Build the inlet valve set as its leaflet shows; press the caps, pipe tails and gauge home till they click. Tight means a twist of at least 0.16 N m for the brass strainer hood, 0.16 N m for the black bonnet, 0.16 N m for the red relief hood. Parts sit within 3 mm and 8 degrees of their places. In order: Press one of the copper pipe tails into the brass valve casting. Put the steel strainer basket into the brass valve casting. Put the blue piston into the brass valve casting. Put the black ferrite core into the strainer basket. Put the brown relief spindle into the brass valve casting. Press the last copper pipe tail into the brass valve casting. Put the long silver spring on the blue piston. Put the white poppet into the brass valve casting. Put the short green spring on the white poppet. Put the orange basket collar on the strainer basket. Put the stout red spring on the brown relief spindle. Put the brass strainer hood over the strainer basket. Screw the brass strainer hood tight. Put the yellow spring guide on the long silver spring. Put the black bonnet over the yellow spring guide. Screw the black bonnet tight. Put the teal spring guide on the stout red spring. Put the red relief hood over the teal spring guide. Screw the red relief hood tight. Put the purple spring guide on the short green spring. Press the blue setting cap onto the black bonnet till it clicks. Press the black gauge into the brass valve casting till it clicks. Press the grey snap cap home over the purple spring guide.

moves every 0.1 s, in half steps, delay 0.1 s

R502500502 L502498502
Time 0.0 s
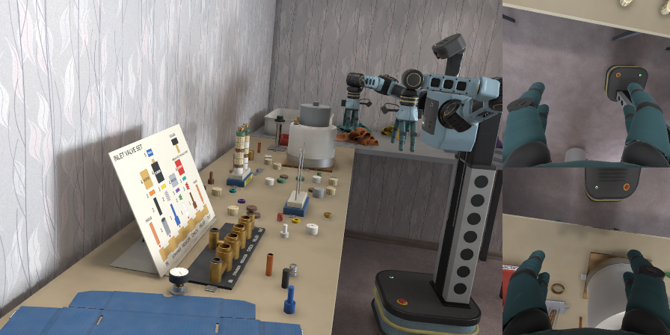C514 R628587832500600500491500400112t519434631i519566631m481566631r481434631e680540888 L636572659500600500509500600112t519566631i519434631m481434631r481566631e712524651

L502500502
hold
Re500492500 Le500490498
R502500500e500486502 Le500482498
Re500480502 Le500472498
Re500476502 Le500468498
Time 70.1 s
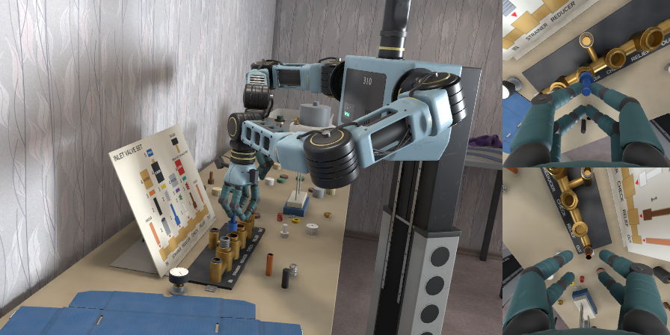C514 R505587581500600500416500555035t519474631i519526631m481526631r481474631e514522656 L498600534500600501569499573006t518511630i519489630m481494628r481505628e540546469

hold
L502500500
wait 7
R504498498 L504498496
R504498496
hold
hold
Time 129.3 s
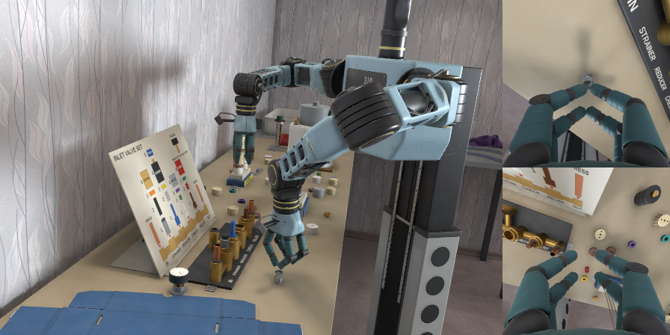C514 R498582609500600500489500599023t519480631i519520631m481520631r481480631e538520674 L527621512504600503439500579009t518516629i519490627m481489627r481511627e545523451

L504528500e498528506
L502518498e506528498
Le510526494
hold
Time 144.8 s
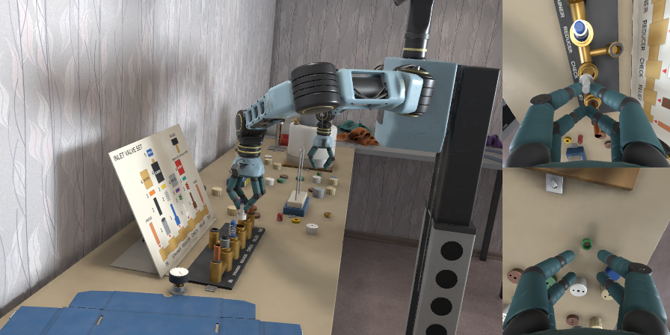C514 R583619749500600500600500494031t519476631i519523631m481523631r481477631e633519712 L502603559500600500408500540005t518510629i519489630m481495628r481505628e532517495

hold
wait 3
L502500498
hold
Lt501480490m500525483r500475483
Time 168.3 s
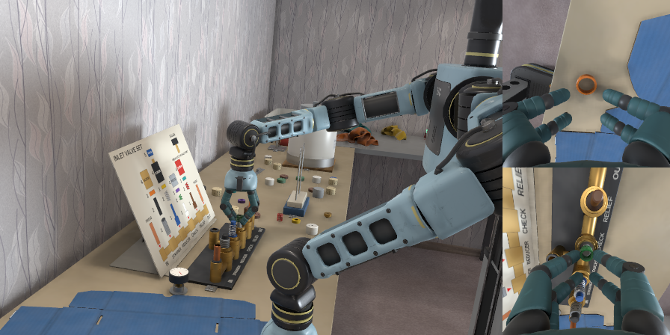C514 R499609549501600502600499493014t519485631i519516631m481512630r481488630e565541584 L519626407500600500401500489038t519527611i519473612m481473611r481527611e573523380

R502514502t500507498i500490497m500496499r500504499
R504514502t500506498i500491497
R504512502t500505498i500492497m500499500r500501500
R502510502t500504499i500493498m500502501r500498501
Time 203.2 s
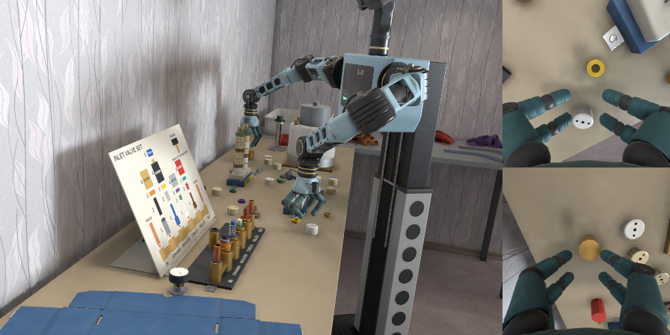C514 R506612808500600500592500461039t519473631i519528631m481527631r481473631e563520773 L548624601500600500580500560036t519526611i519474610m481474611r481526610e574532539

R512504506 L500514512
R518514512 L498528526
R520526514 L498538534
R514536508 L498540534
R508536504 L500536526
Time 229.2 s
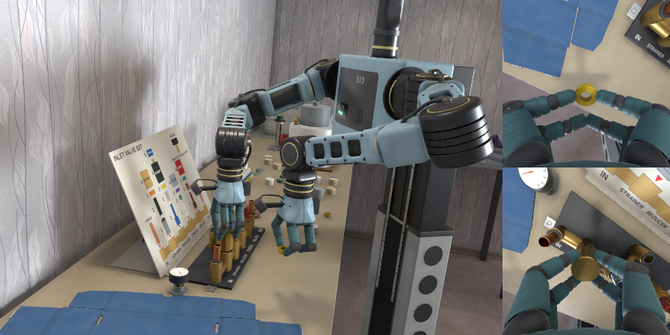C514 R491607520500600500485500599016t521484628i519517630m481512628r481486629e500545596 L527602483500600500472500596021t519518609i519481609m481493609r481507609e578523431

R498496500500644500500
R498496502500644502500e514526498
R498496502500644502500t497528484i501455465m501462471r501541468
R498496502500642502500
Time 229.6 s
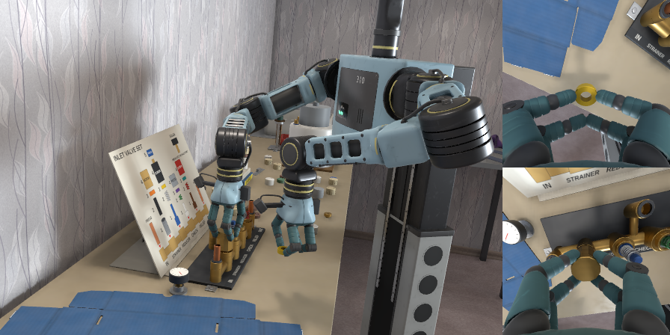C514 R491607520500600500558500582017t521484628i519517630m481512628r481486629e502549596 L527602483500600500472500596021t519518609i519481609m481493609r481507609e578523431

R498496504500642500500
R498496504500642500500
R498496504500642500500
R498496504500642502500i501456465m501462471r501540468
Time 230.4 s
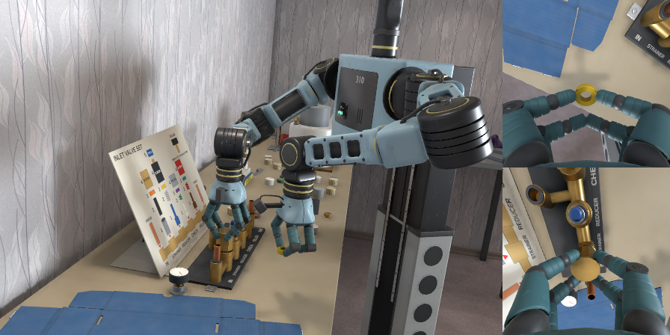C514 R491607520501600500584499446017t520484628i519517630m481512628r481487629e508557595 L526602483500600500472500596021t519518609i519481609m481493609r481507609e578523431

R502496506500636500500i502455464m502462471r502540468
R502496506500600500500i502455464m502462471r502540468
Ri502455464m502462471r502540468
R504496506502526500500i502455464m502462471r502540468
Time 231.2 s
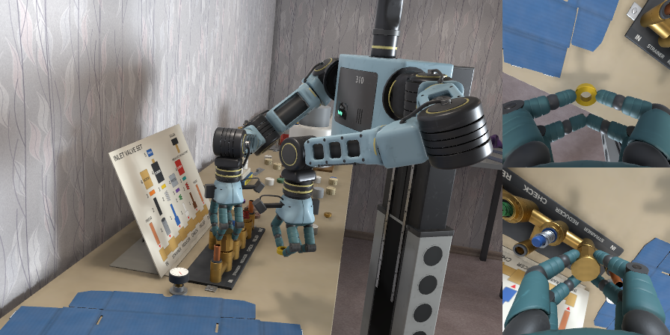C514 R491607520500600500535500406017t520484628i519517630m481513628r481486629e511561594 L526602483500600500472500596021t519518609i519481609m481493609r481507609e578523431

R504496506500496500500t499508497i501486494m501489495r501513494
Rt500499500i500501500m500501500r500499500
R504496506500494500500t500497500i500503500m500503500r500497500
R506498506500494500500t500495500i500504500m500504500r500496500
R506498506500492500500t499491501i500506500m500510501r500490501
R506498504500486500500t499490502i500506501m500512502r500487502
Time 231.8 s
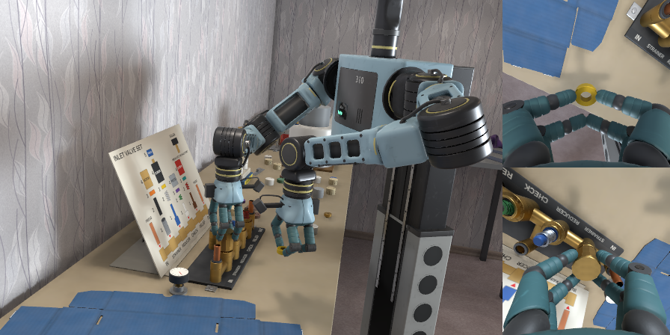C514 R491607520500600500537500407026t521480629i519522630m481518629r481482629e510561594 L526602483500600500472500596021t519518609i519481609m481493609r481507609e578523431

R504498504500448500500t498494502i500505501m500512502r500488502
R502498502500404502500t499498501i500503501m500507501r500495501
R500500502500370502500i500501500m500501500
R500500502500352502500r500501500
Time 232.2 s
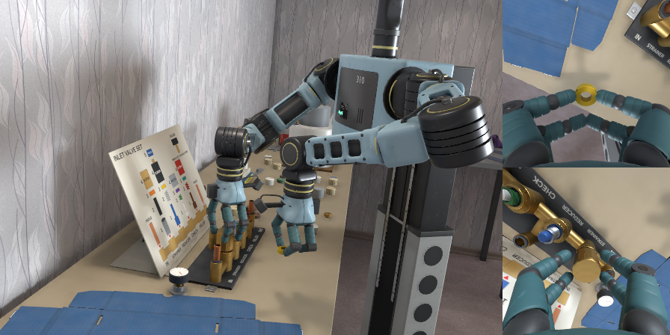C514 R491607520500600500563500423039t519472631i519527631m481529631r481471631e508558595 L527602483499600500472500596021t519518609i519481609m481493609r481507609e578523431

R500498504502346500500m500498500
R502498504502344500500r500501500e480472502
R502498504502344500500
R502498502500344500500
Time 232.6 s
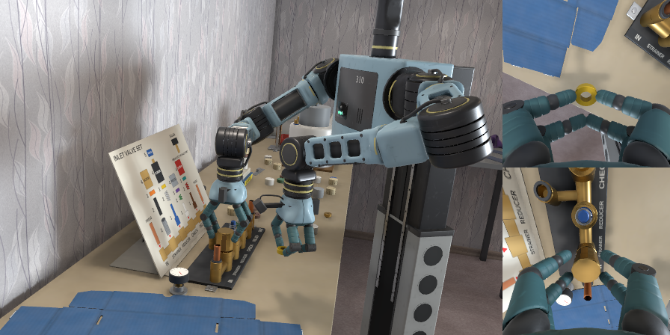C514 R491607520500600500600501494039t519472631i519527631m481528631r481472631e505554596 L527602483500600500472500596021t519518609i519481609m481493609r481507609e578523431

R500498502500344500500
R502498502500342500500
R502498502500342500500
R502498502500342500500
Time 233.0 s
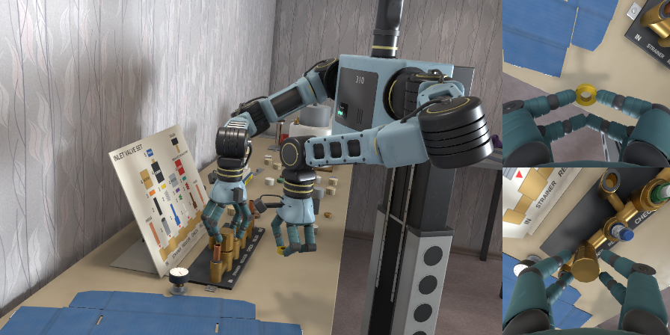C514 R491607520499600500571500571039t519472631i519527631m481527631r481472631e502549596 L527602483500600500472500596021t519518609i519481609m481493609r481507609e578523431

R502498502500344500500
R502498504502344500500
R500498504502344500500e492480498
R500498504502342500500
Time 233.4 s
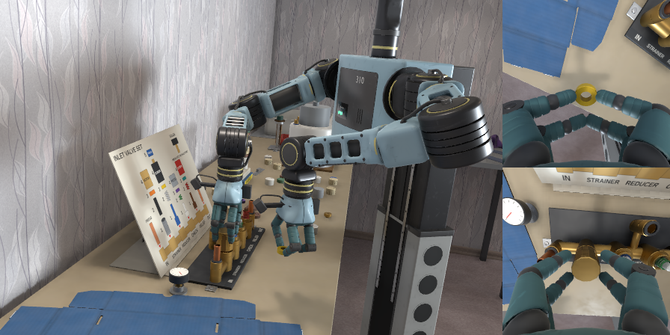C514 R491607520499600500494500600039t519472631i519527631m481527631r481472631e500545596 L527602483500600500472500596021t519518609i519481609m481493609r481507609e578523431

R502500502500342498500
R500498502500342498500
R500498502500344498500
R500498502500344500500
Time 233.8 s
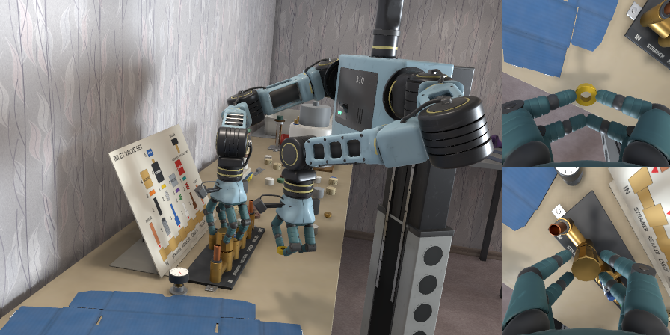C514 R491607520500600500421499561039t519472631i519527631m481527631r481472631e499542596 L527602483500600500472500596021t519518609i519481609m481493609r481507609e578523431

R502500504500344500500
R502500502500342500500
R502498504500342500500
R502498502500350500500
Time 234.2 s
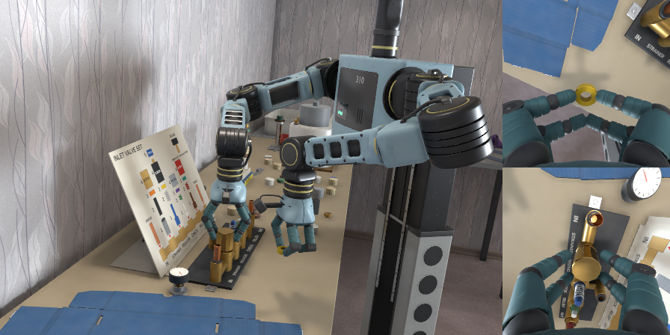C514 R491607520499600500402499482039t519472631i519527631m481527631r481472631e498538596 L527602483500600500472500596021t519518609i519481609m481493609r481507609e578523431

R502498502500390500500
hold
R502498502500472500500
hold
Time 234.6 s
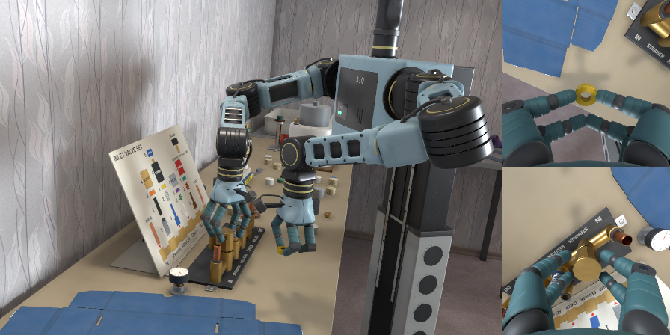C514 R491607520499600500427499432039t519472631i519527631m481527631r481472631e497537596 L527602483500600500472500596021t519518609i519481609m481493609r481507609e578523431

hold
hold
R500500502500502500500t499505500i500495500m500495500r500506500
R498500502500504500500t499504500i500494499m500494499r500506499
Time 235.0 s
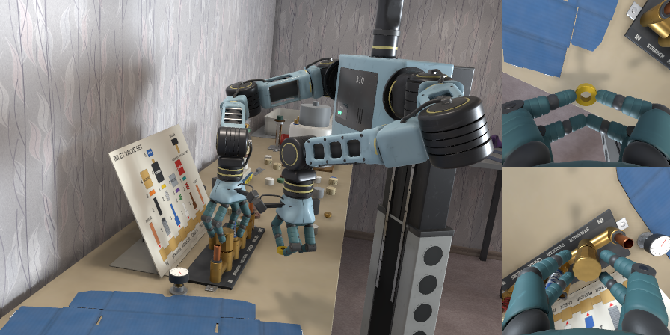C514 R491607520499600500429499430037t519473631i519527631m481527631r481473631e497537596 L527602483500600500472500596021t519518609i519481609m481493609r481507609e578523431

R498500502500506500500t500518494i500473490m500473490r500528490
R498498502500512500500t500504500i500496500m500496500r500505500
R500498502500548500500t500500501i500504501m500499501r500499501
R500498502500588500500t500511497i500481493m500483494r500519493e506516500
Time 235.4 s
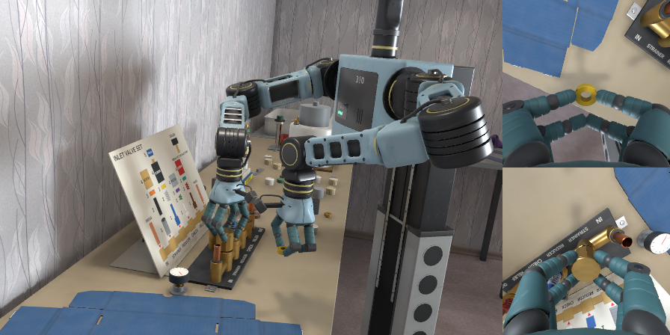C514 R491607520500600500423500436024t519479630i519520630m481518630r481481630e497537595 L527602483500600500472500596021t519518609i519481609m481493609r481507609e578523431

R502500502500620498500t500529485i500458473m500460474r500541472
R502500502500636498500t500539473i500449452m500451453r500550452
R502498502500642500500t499536476i500452456m500454457r500548455
R502498500500644500500t498533478i500454459m500456461r500546458
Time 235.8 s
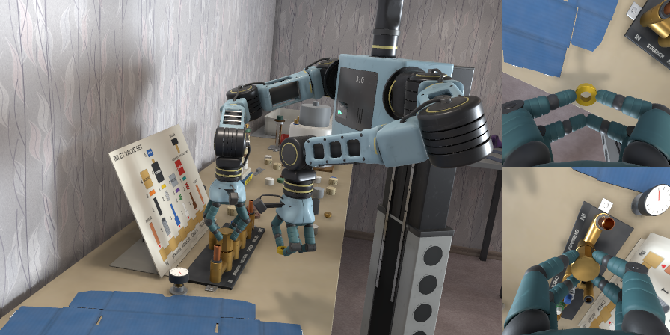C514 R491607521501600501400501498016t520483628i519516629m481513628r481485629e498540596 L526602483500600500472500596021t519518609i519481609m481493609r481507609e578523431

R502498500500644502500t498532480i500455461m500458463r500545460
R500498500500646502500t498531480i500455462m500458464r500545461
R500498500500646502500t499531481i500455463m500458465r500544462
R500498500500646500500i500456463
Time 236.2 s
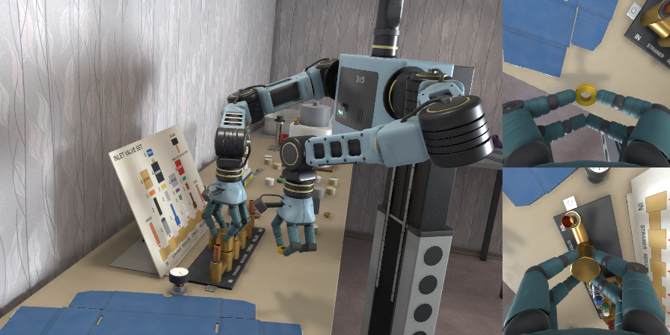C514 R491607521500600501427500569016t520483629i519516629m481513629r481485629e499542596 L527602483499600500472500596021t519518609i519481609m481493609r481507609e578523431

R498498500500646500500i500456464m500459466r500544463
R498498500500646502500e510524500
R498498500500646502500
R498498500500646502500t498530482
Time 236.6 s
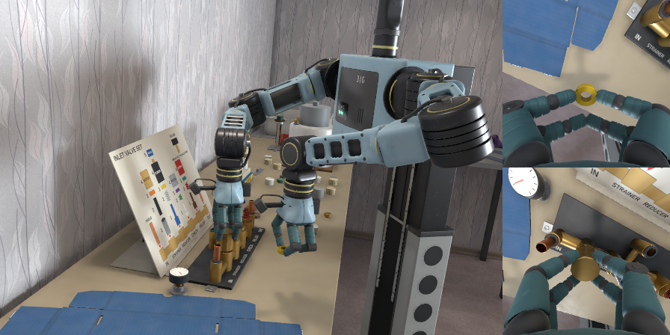C514 R491607520501600501497499600016t520483628i519516629m481513629r481485629e501546596 L527602483499600500472500596021t519518609i519481609m481493609r481507609e578523431

R496498500500644502500
R496498502500644502500
R496498502500646502500
R496498502500646502500
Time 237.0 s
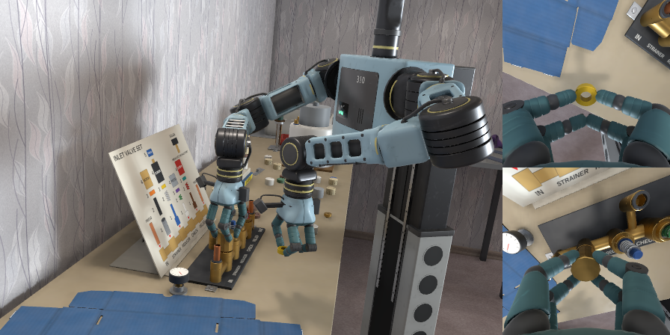C514 R491607520501600500568499573016t520483628i519516629m481513629r481485629e502549596 L527602483499600500472500596021t519518609i519481609m481493609r481507609e578523431

R496498502500646502500
R496498504500646500500e518528494
R496498504500646500500
R496498504502646500500
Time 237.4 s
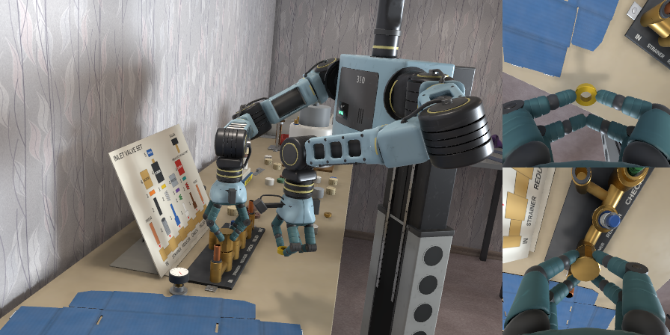C514 R491608520501600500600499503016t520483628i519516629m481513629r481485629e505553596 L527602483500600500472500596021t519518609i519481609m481493609r481507609e577523431

R498498506502646502500
R498498506502646502500
R498498506502646502500i501456463m501459467r501544463
R500498506500638500500
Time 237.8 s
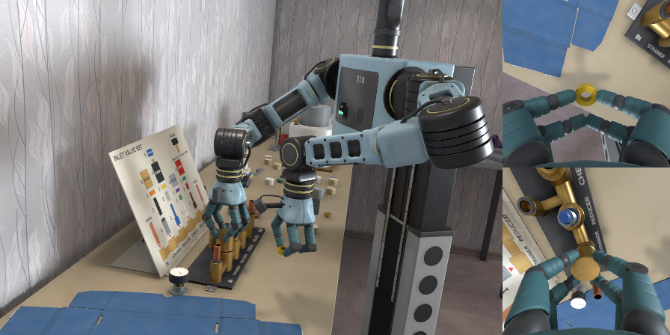C514 R491608520500600500573500432016t520483628i519516629m481513629r481485629e508557595 L527602483500600500472500596021t519518609i519481609m481493609r481507609e577523431

R500498506500602500500
hold
hold
hold
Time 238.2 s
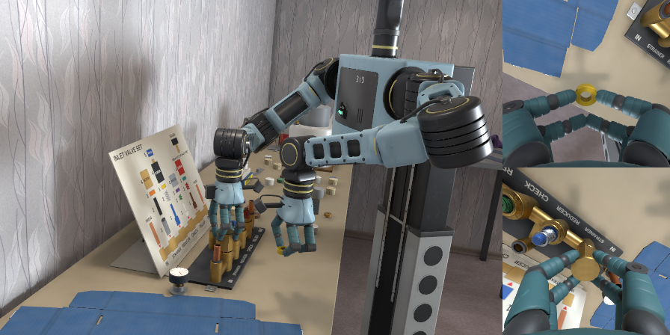C514 R491608520500600500537500407016t520483628i519516629m481513629r481485629e510560594 L527602483500600500472500596021t519518609i519481609m481493609r481507609e577523431

hold
Rt498530482i501456463m501459467r501544462
R502498504500500500500i501456463m501459467r501544462
Ri501456463m501459467r501544462
Ri501456463m501459467r501544462
Ri501456463m501459467r501544462
Rt499526486i501460470m501463474r501540470
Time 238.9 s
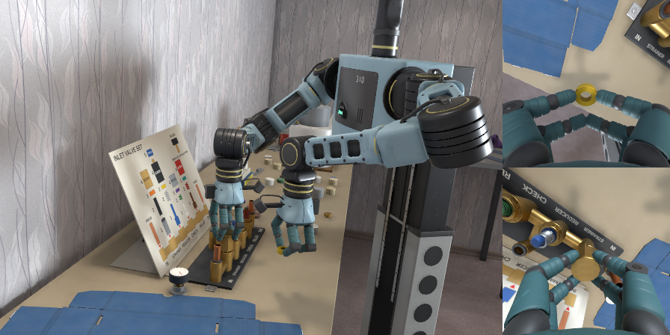C514 R491608520500600500536500407017t520483629i519516629m481514629r481485629e510560594 L527602483500600500472500596021t519518609i519481609m481493609r481507609e577523431

R502498504500498500500t499512496i501480491m501483492r501519491
R502498506502496500500t500499500i500501500m500501500r500499500
R502498508502494500500t500497500i500503500m500503500r500497500
R502498506502494500500t500496500i500504500m500504500r500496500
R502498506500492500500t499492501i500506501m500509501r500491501
R502498504500490500500t499492502i500507501m500510501r500489501
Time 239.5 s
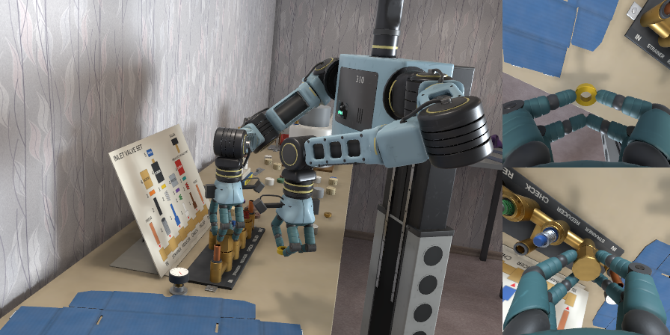C514 R491607520500600500538500407027t520478629i519522630m481520630r481480630e510559594 L527602483500600500472500596021t519518609i519481609m481493609r481507609e578523431

R502498504500458500500t499495501i500508501m500511501r500492501
R502498502500416500500t499498501i500504501m500506501r500496501
R502500502500380500500m500502501
R500498502500360500500m500499501
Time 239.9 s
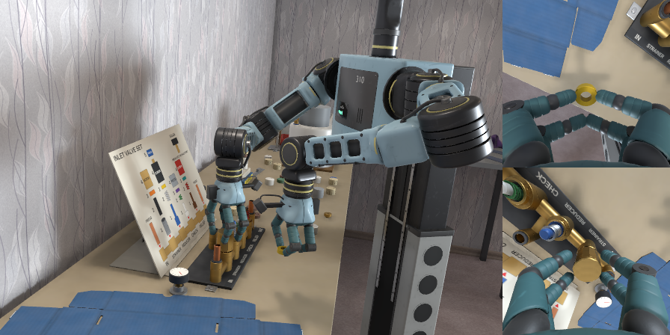C514 R491607521500600500567500426039t519473631i519528631m481529631r481473631e508557595 L527602483500600500472500596021t519518609i519481609m481493609r481507609e578523431

R502498502500352498500i500499500
R502498502500350498500m500499500
R502498502500350498500
R500498504500350500500
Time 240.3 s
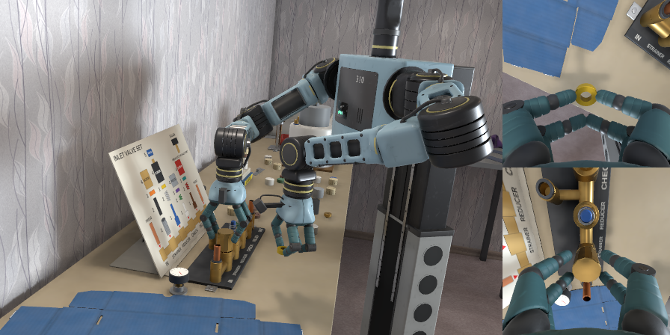C514 R491607520500600501600500497038t518473631i519528631m481527631r481473631e504553596 L527602483500600500472500596021t519518609i519481609m481493609r481507609e578523431

R500500504500350500500
R500500504500348500500
R502498502500348498500e490480500
R502498502500348498500
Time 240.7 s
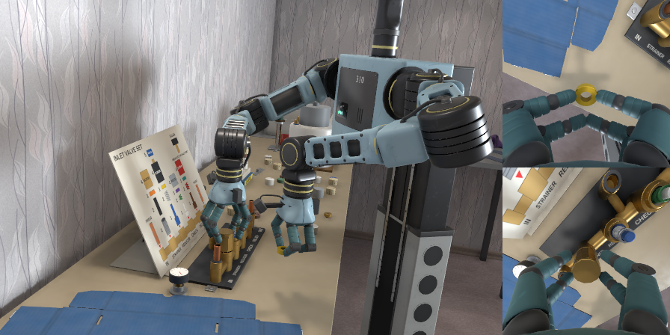C514 R491608521500600501571499570038t518473631i519527631m481527631r481473631e502548596 L527602483500600500472500596021t519518609i519481609m481493609r481507609e578523431

R502498502500350498500
R502498502498350498500
R500498502498350498500
R502498504498348498500
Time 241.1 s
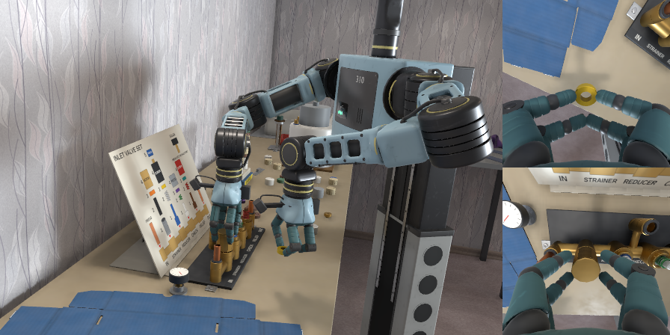C514 R491607520500600501498499600038t518473631i519527631m481527631r481473631e500545596 L527602483500600500472500596021t519518609i519481609m481493609r481507609e578523431

R502498504500348500500
R502498504500348500500
R500500502500348500500
R500498502498348498500
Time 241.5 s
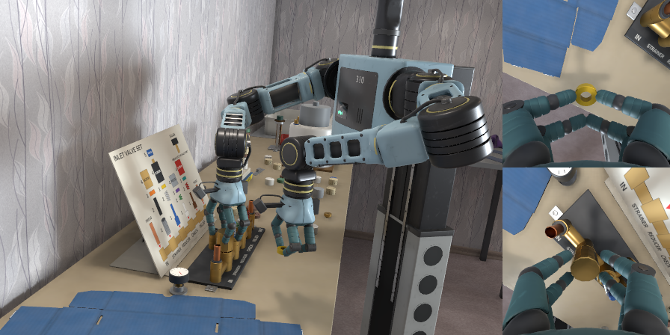C514 R491607520500600501425499567038t518473631i519527631m481527631r481473631e499541596 L527602483500600500472500596021t519518609i519481609m481493609r481507609e578523431

R500500502500350498500
R502498502500350498500
R502498502500350498500
R502498502500348498500
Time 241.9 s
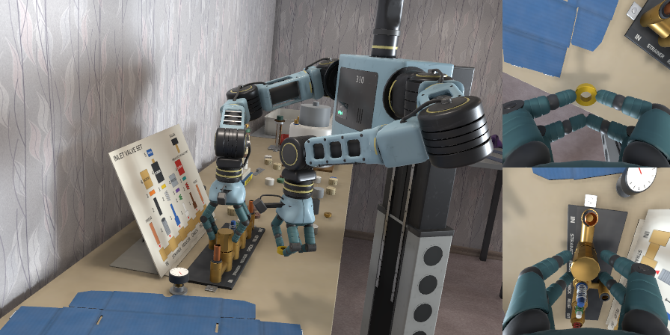C514 R491607520500600501400500492038t518473631i519527631m481527631r481473631e498538595 L527602483500600500472500596021t519518609i519481609m481493609r481507609e578523431

R500498502498348498500
R502500502498352498500
R502500504500386500500
R502498502500430500500
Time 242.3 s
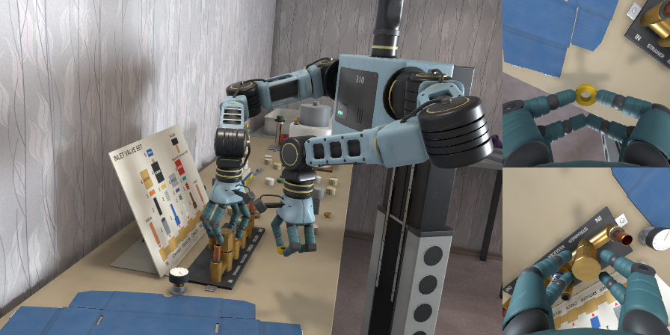C514 R491607520500600501435501424038t518473631i519527631m481527631r481473631e497536595 L527602483500600500472500596021t519518609i519481609m481493609r481507609e578523431

hold
hold
R502498502500496500500
hold
